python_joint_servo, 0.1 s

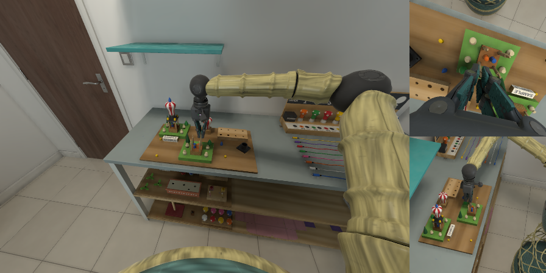R joints 111 26 77 102 108 84 -100, 699 25 134, 0 0 -100, 12 99 0, 7. Torso joints 515. Camera 136 1 555, 78 1 -62, 1 -100 0
arm.servo_j([1.941, 0.458, 1.349, 1.778, 1.889, 1.460, -1.752])
arm.gripper.move(0.007)
torso.move(0.515)

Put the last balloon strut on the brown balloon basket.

arm.servo_j([1.936, 0.458, 1.345, 1.781, 1.883, 1.455, -1.750])
arm.gripper.move(0.000)
